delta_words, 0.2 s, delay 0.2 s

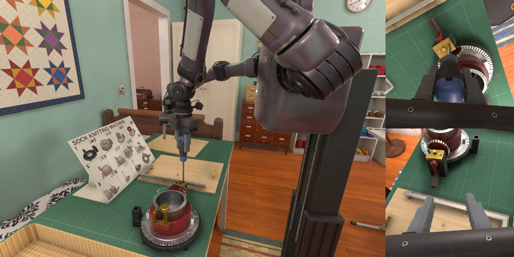R -109 336 892, 4 64 -76, -100 0 -6, 44. L -35 296 672, -1 100 0, 68 1 -73, 33. Base. Camera 560, 0 32 95, 100 0 0

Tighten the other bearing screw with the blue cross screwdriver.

R right 0 L left 1 up 5 away 1 cw 6 close 33 B500500500
